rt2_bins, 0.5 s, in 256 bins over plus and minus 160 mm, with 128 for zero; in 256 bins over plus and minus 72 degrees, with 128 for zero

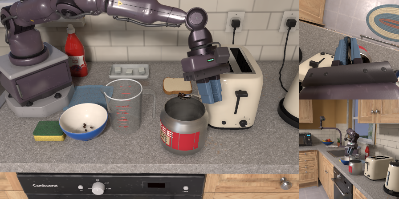R 623 178 230, 48 -18 -86, -34 -94 0, 12. Camera 901 -284 603, -59 56 -59, 69 72 -1

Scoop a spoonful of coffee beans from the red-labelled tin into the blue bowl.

0 128 128 130 128 129 128 254
